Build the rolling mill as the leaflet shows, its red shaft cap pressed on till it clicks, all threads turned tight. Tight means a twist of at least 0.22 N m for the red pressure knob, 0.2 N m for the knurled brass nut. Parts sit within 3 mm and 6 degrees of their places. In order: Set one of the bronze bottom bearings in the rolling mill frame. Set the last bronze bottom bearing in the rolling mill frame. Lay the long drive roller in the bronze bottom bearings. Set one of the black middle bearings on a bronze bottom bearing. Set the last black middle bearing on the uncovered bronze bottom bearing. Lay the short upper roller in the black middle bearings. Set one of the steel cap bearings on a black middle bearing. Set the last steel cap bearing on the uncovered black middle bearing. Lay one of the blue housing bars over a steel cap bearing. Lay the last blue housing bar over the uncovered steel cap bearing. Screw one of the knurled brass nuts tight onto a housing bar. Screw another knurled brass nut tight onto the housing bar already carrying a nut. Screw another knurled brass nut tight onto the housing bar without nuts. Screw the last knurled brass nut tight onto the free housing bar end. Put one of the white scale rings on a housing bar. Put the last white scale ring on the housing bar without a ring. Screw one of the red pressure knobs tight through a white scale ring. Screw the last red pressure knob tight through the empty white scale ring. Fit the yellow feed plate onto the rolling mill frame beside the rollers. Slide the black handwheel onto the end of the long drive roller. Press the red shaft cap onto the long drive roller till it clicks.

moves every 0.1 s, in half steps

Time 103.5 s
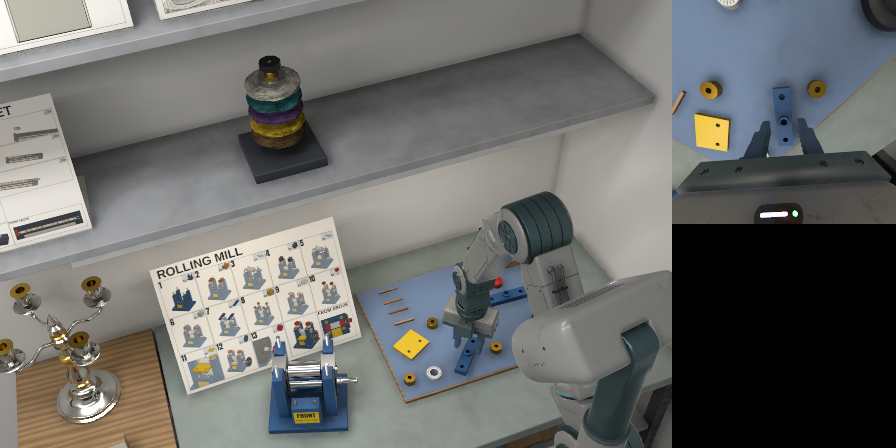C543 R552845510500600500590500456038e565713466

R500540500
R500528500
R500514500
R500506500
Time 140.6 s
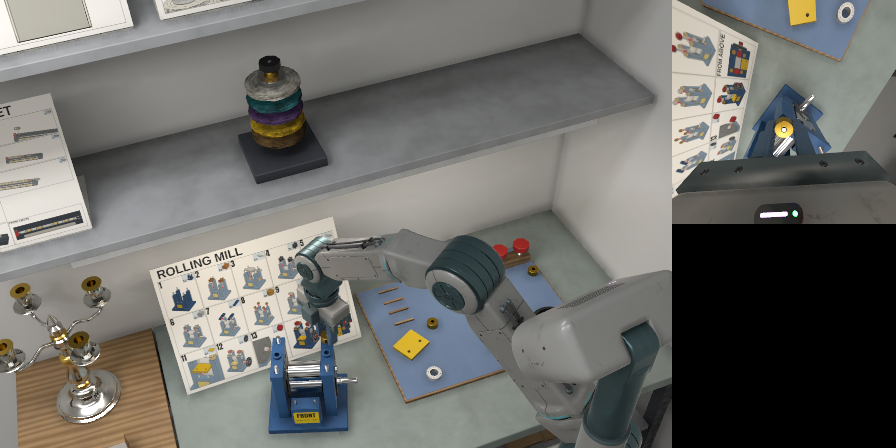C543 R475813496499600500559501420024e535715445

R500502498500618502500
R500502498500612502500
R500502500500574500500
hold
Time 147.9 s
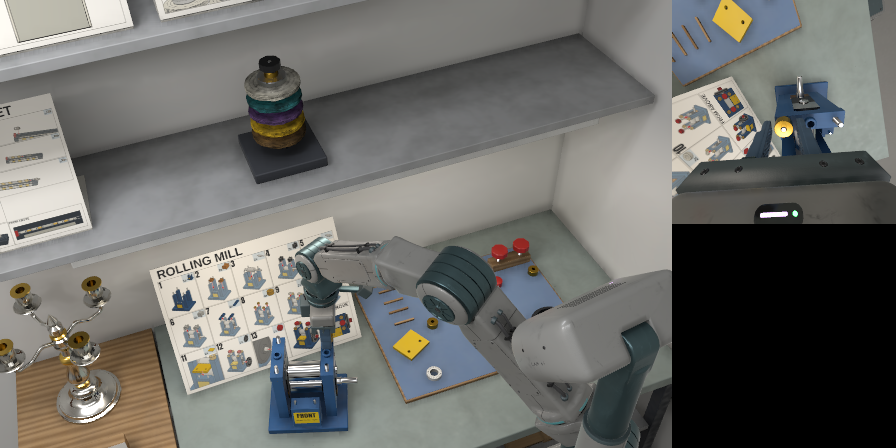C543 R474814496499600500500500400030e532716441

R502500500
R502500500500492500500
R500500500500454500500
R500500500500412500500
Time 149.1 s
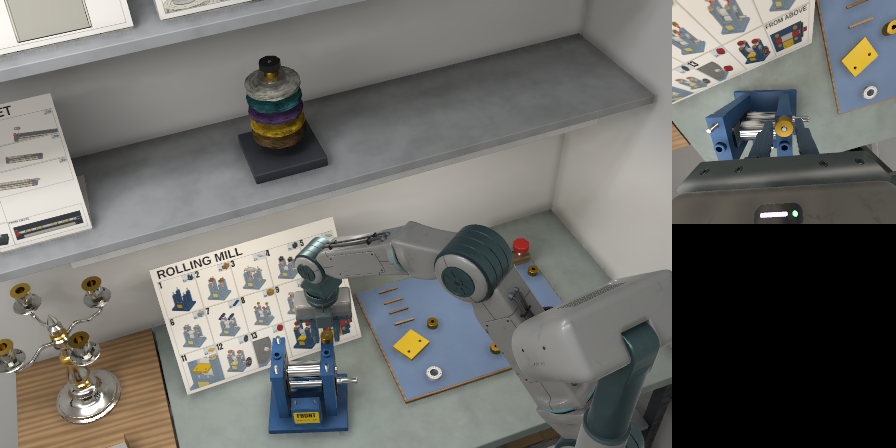C543 R475814496499600500599501516030e540715451

R500500500500382500500
R500500500500382500500
R500500500500382500500
R502500500500382500500
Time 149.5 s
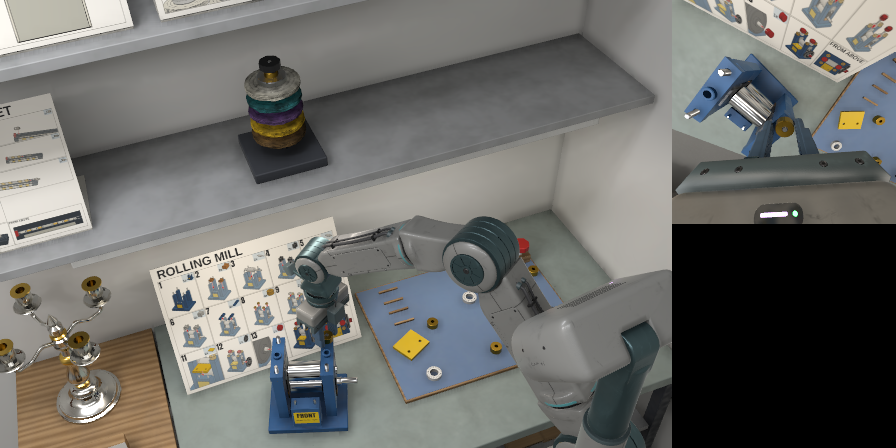C543 R474813496499600500564501577030e543716457

R502500500500382500500
R500500500500382500500
R500500500500382500500
R500500500500382500500
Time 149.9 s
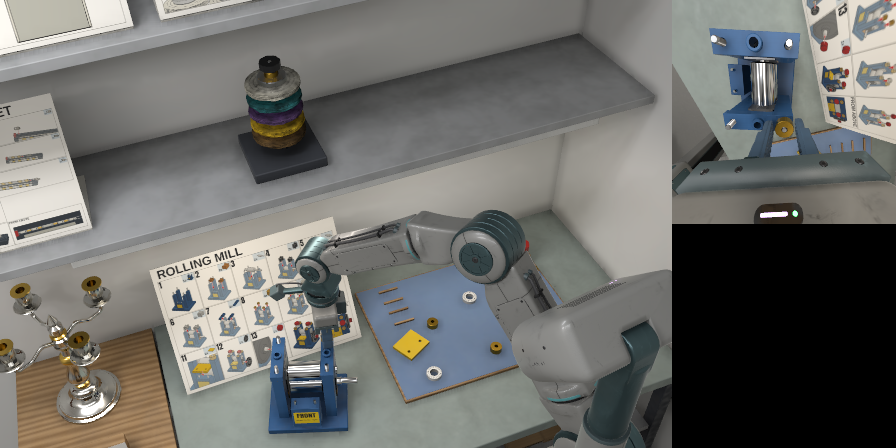C543 R475813496499600500477500597030e547717462

R500500500500382500500
R500500500502382500500
R500500500502382500500
R500500498500382500500
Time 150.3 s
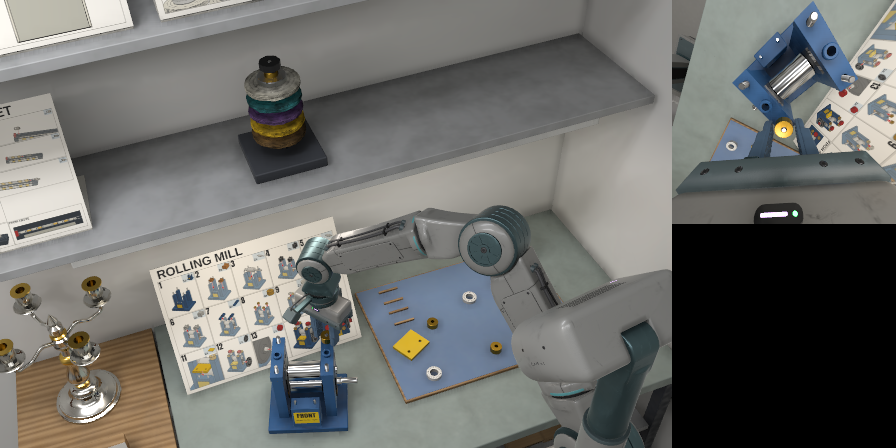C543 R475813496499600500418499558030e551720468

R500500500500382500500
R500500500500382500500
R502500500500382500500
R500500500500388500469e520524535
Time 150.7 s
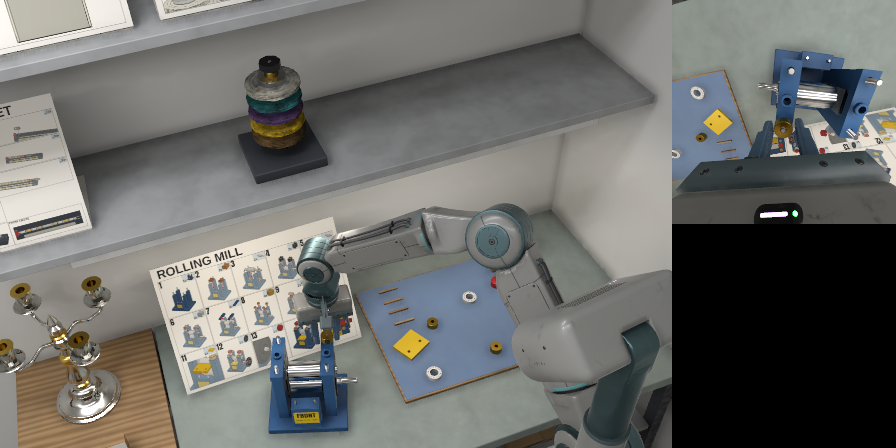C543 R475813496499600500405499469030e554723474

R500500500500428500500
R500500500500470500500
hold
R500500500500508500500
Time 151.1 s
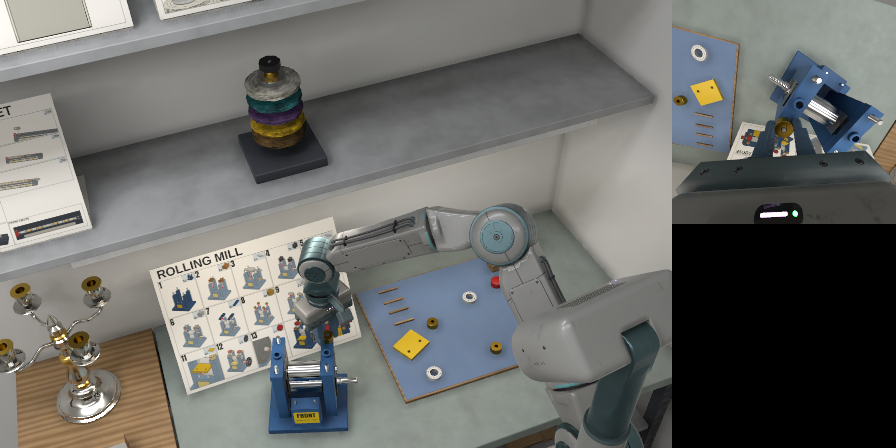C543 R475814496499600500420499440025e556725477

R500500500500546502500
R500500500500588502500
R500500500500614500500
R500500500500618500500
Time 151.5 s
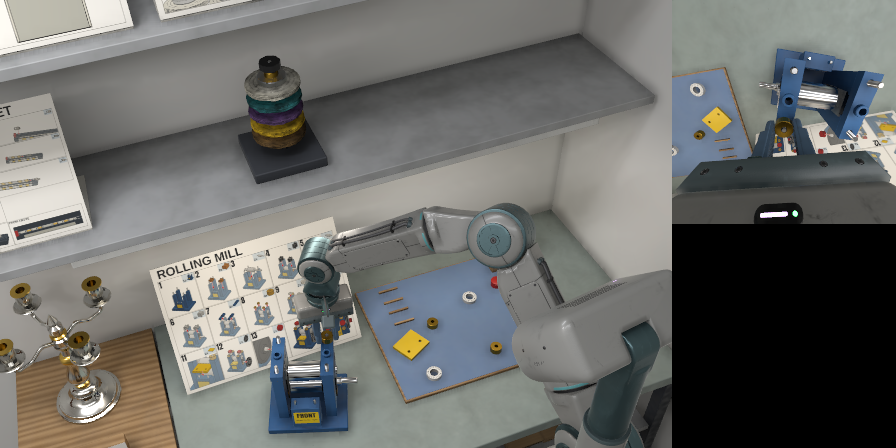C543 R475814496499600500401499486025e554722473

R500500500500618500500
R500500500500618500500
R500500500500618500500
R500500500500618500500
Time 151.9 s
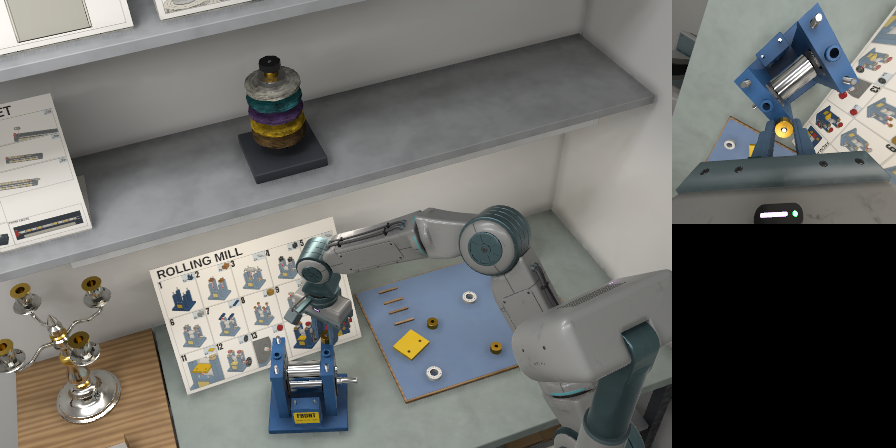C543 R475814496499600500423499563025e550719467

R500500500500618500500
R500500500498618502500
R500500500500618502500
R500500500500618500500
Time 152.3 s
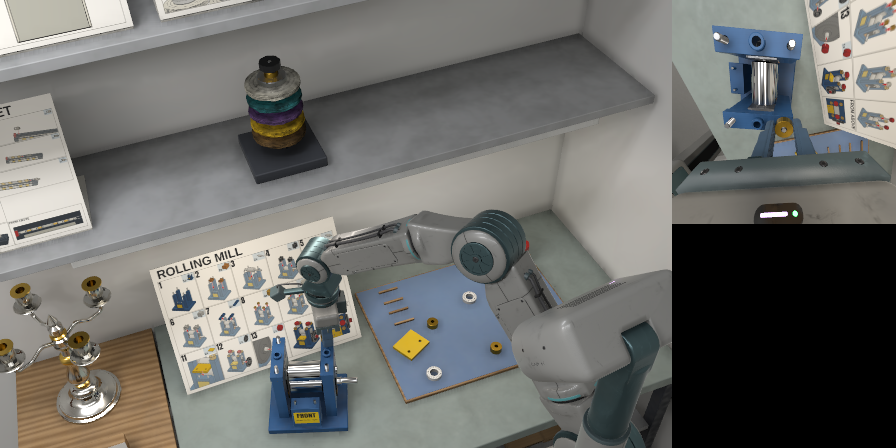C543 R475814496498600500494500600025e546717461

R500500498498618500500
R500500498498618500500
R500500498500618500500
R500500498500618500500
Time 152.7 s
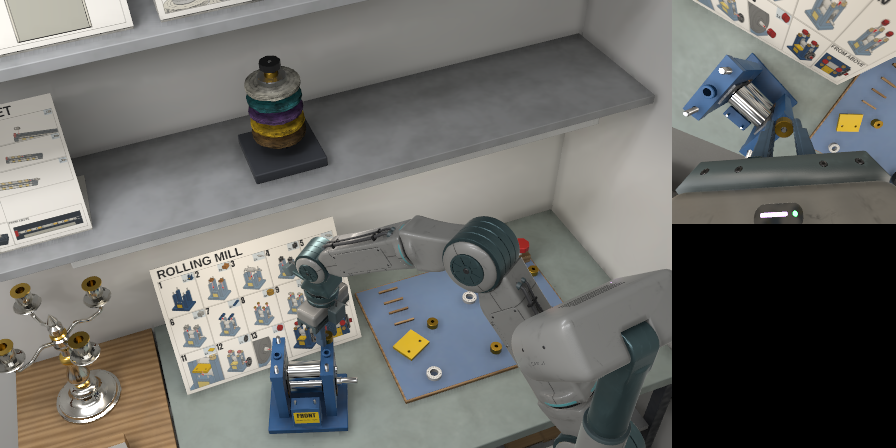C543 R475814496499600500561501579025e542715455

R500500498498618500500
R500500498498618500500
R500500498498618502500
R500500498500620500500
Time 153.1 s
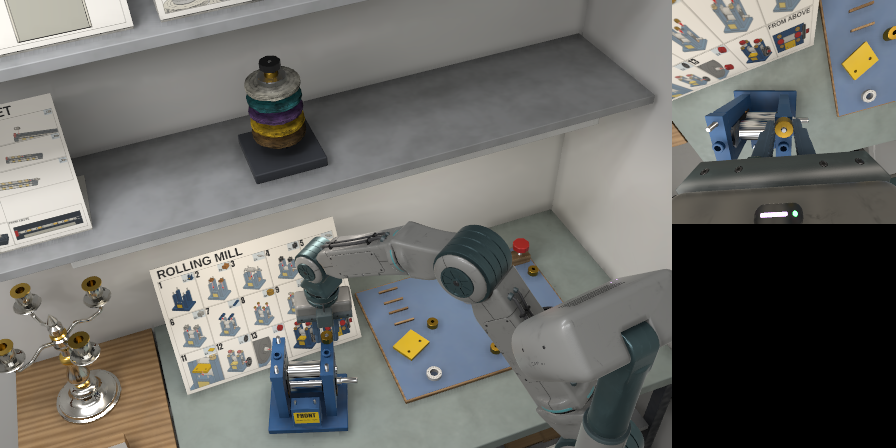C543 R475814496499600500600501499025e539715450

R500500498500620500500
R500500498500618500500
R500500498500618500500
R500500498500618500500
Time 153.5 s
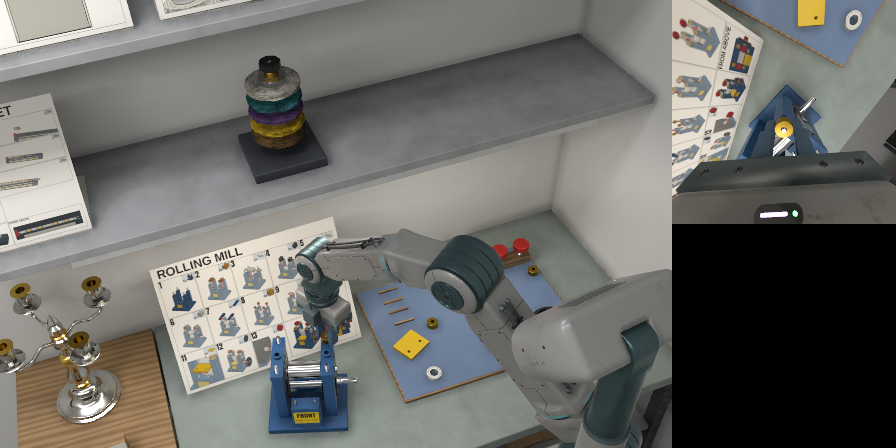C543 R475814496499600500567501426025e535715445

R500500498500618502500
R500500498500610502500
R500500498500572500500
R500500500500530500500
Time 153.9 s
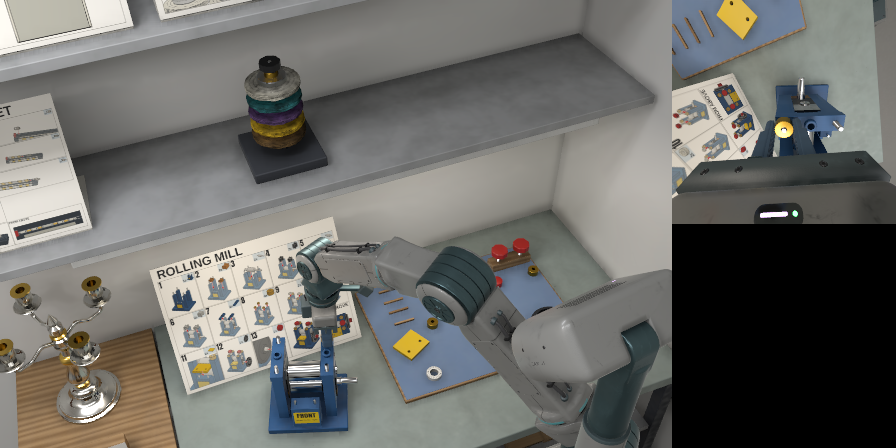C543 R475814496499600500502500400025e531716440

hold
hold
R498500500500500500510
R498500500500500500506
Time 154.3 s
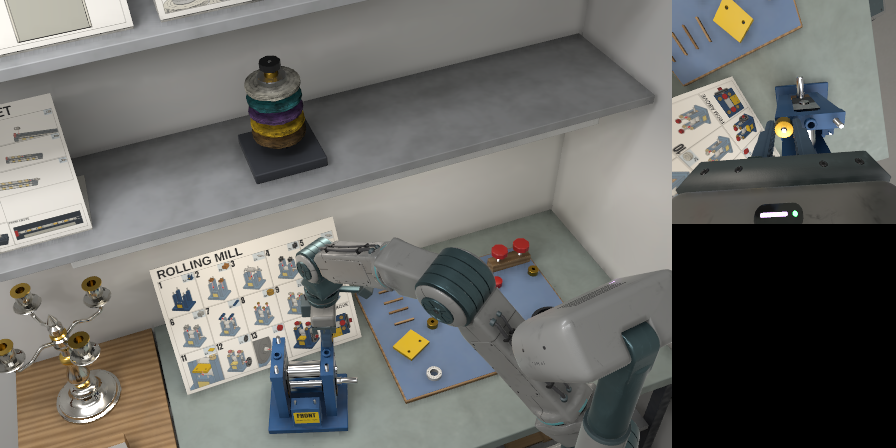C543 R475814496499600500500500400025e531716440

hold
R502500500
R502500500500492500500
R502500500500454500500
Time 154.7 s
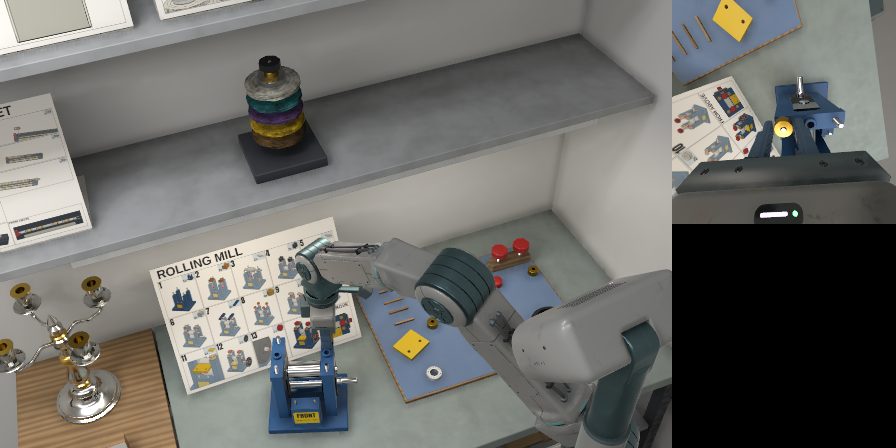C543 R474814496499600500502500400031e531716440

R500500500500412500500
R502500500500386500500
R500500500500382500500
R500500500500382500500
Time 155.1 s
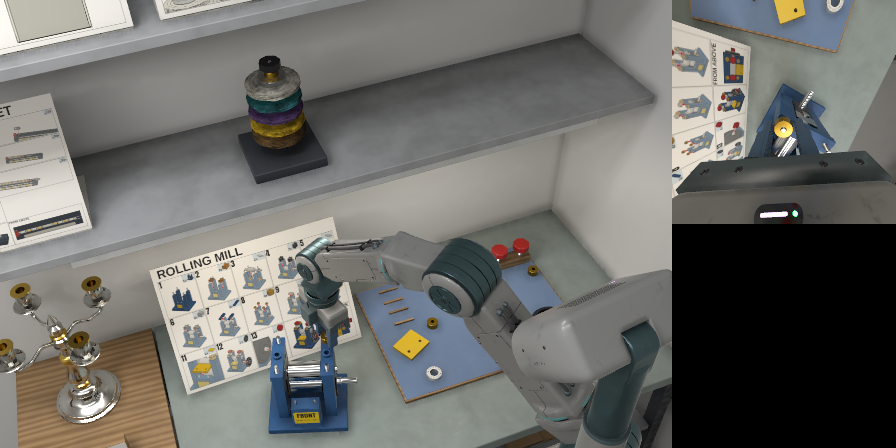C543 R475814496499600500557501418031e534715444

R500498500500382500500
R500498500500382500500
R500498500500382500500
R500500500500382500500
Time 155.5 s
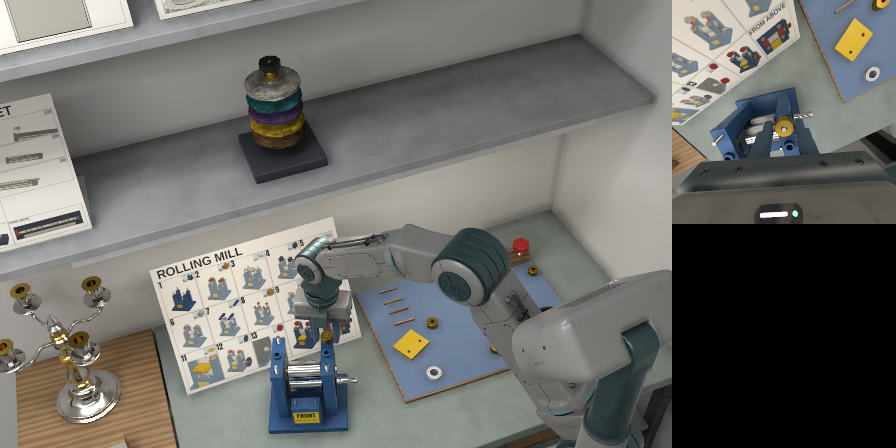C543 R474814496499600500600501496031e538715450

R502500500500382500500e524502531
R500500500500382500500
R500500500500382500500
R500500500500382500500
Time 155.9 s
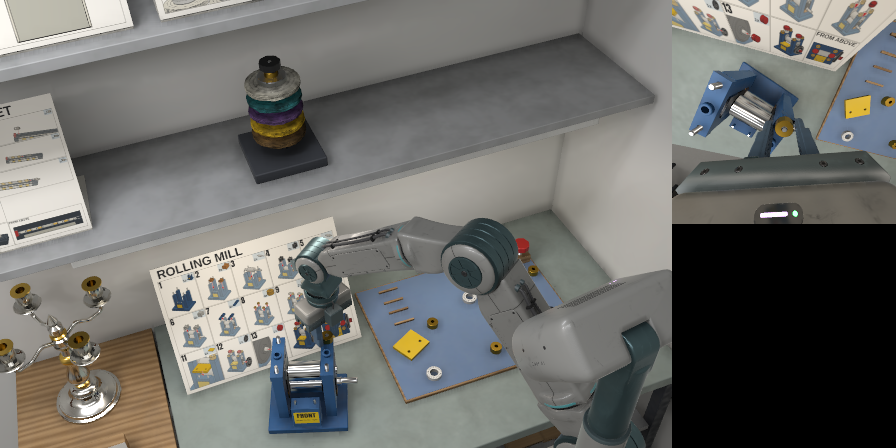C543 R475814496499600500571501570031e543716455

R500500500500382500500
R502500500500382500500
R500500500500382500500
R500500500502382500500
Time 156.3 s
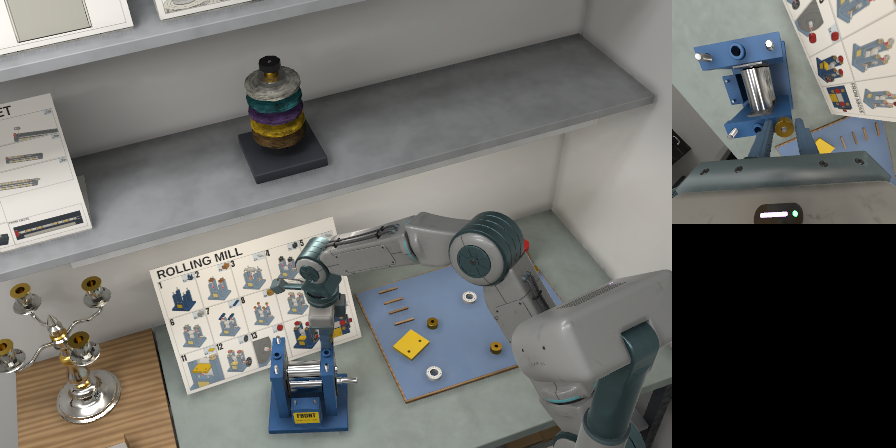C543 R475814496499600500497500600031e546717461

R500500500502382500500
R500500500500382500500
R500500500500382500500
R500500500500382500500
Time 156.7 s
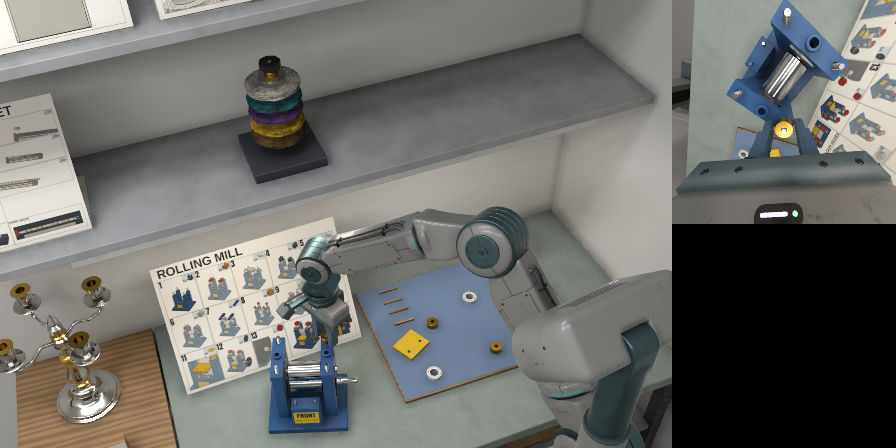C543 R475814496499600500432499573031e550719467

R502500498500382500500
R500500500500382500500
R500500500500382500500
R500500500502382500500
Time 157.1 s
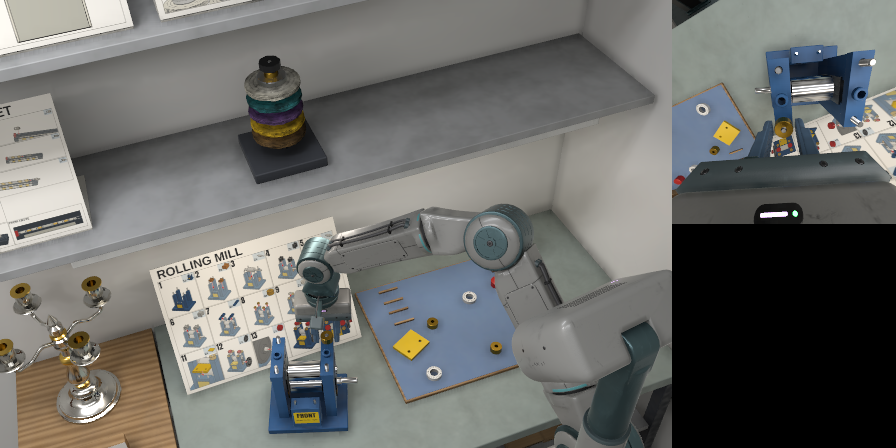C543 R475814496499600500401499489031e553723472

R500500500502390500469
R502500500500428500500
R498500500500470500500
hold
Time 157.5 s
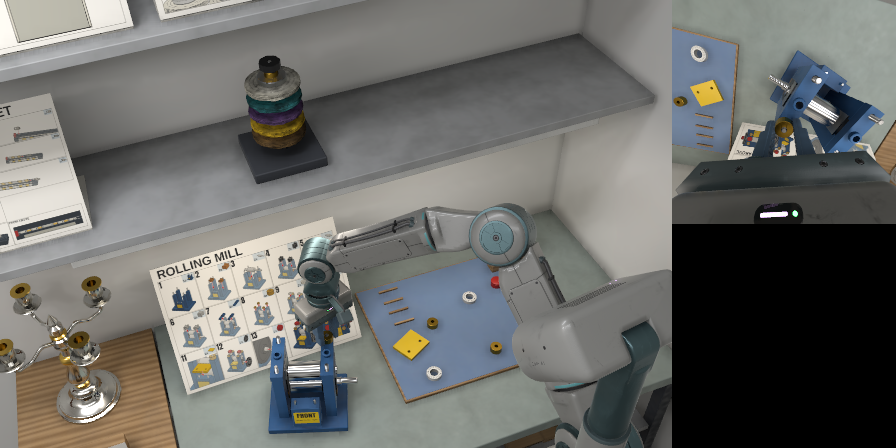C543 R475814496499600500419499441024e556725476

R498500500500508500500
R498500500500550502500
R498500500500594502500e489488482
R498500500500622502500
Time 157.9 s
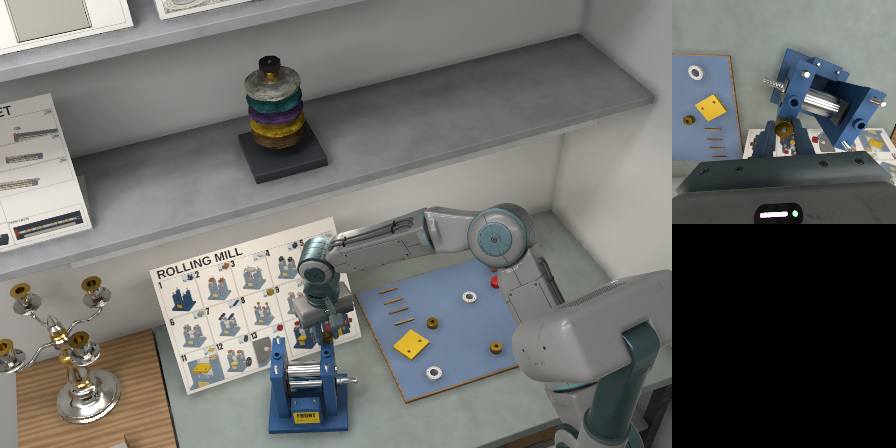C543 R475814496499600500405499468024e555723474

R500500500498626500500
R500500500498626500500
R500500500500626500500
R500500500500626500500
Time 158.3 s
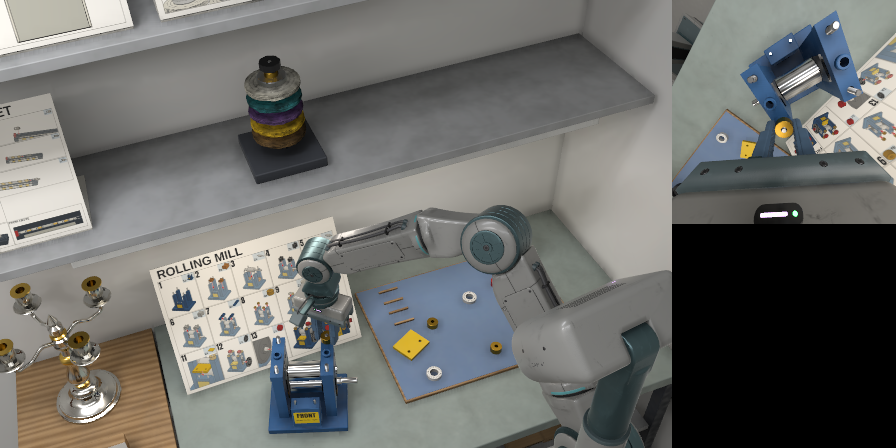C543 R475814496499600500415499552024e551720468

R500500500500626500500
R500500500500626500500
R500500500500626500500
R500500500500626500500
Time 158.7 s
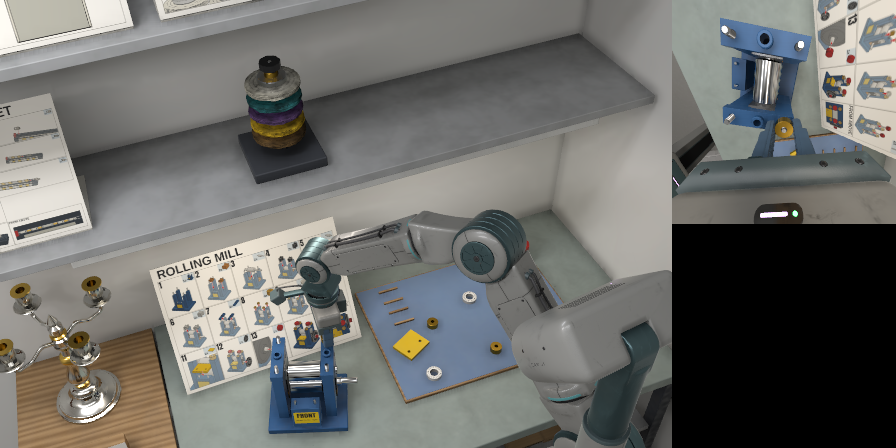C543 R475814496499600500485500599024e547717461

R500500498500626500500
R500500498500626500500
R500500498500626500500
R500500498498626500500
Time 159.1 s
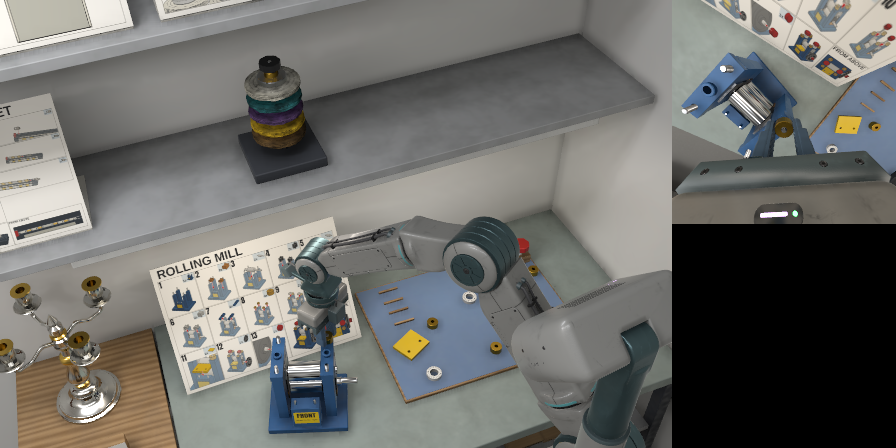C543 R475814496499600500558500581024e543716455

R500500498498624502500
R500500498500624502500
R500500498500626500500
R500500498500626500500
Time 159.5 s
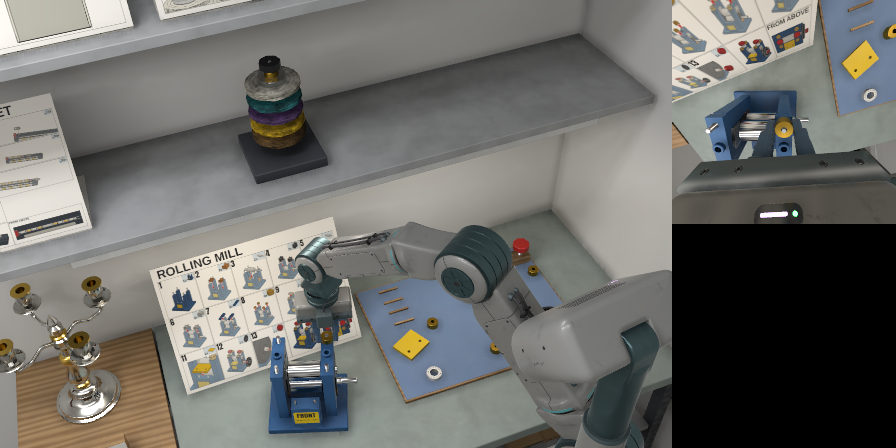C543 R475814496499600500600501497024e539715450

R500500498500626500500
R500500498500626502500
R500500498500626502500
R498500498500626500500
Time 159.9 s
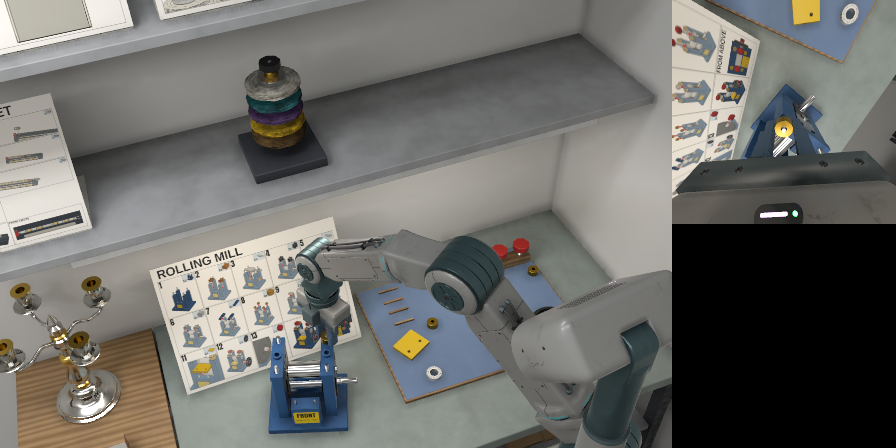C543 R474814496498600500562501422025e535715444

R502500500498620500500
R502500500500580500500
R502500498500534500500
hold
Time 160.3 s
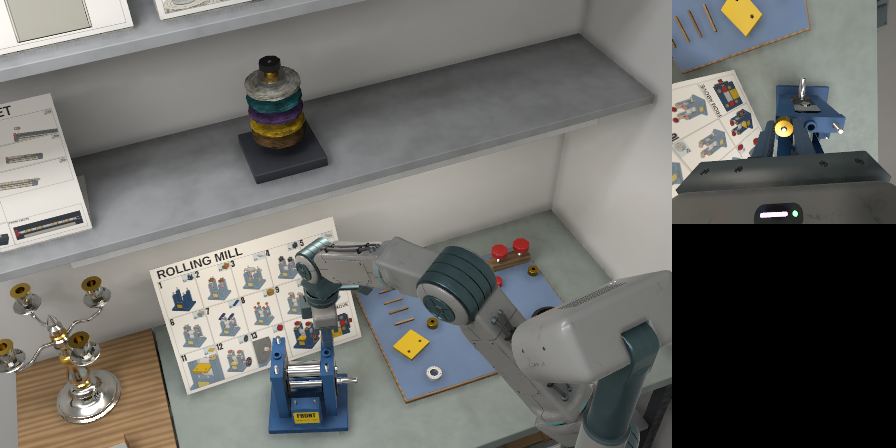C543 R474814496499600500511500401025e532716441

hold
R500502498500540500500
R502502498500574500500
R502500498500564500500
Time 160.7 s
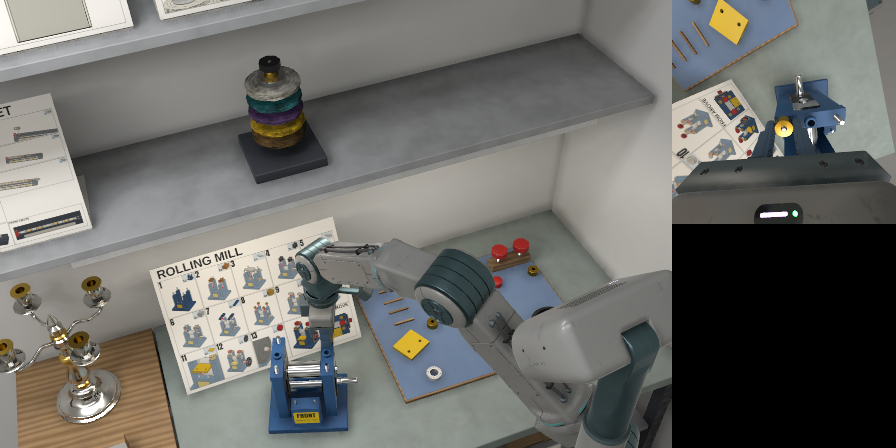C543 R475814496499600500486500401025e530717439

hold
hold
hold
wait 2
R500500500500502500510
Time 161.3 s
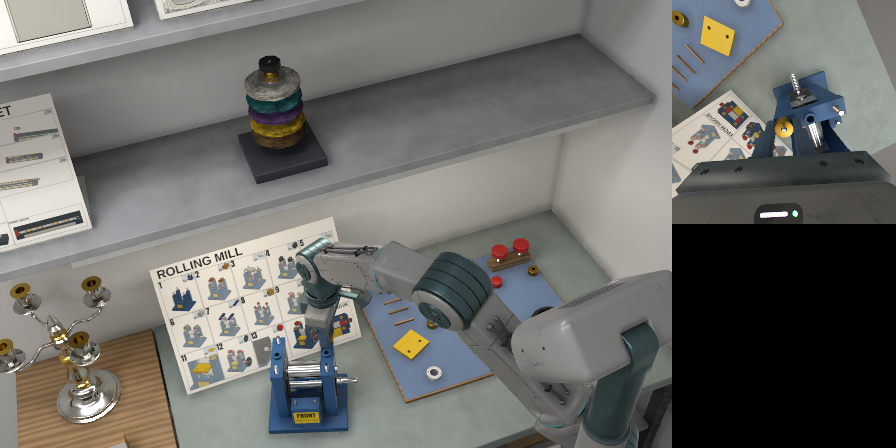C543 R475814496499600500475500403025e530717438

R500500500500502500508
hold
R500500500
R500492500
R500476500
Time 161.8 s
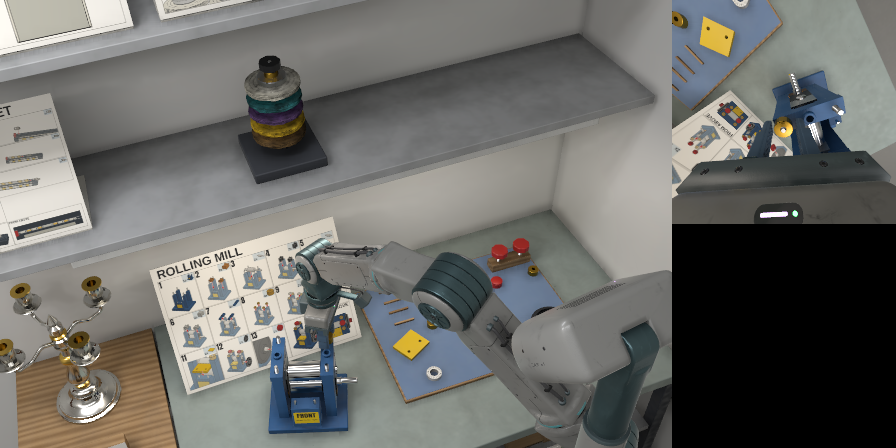C543 R474814496499600500474500403033e530717438

R506464501
R514462501
R535474499498498500500
R561486500
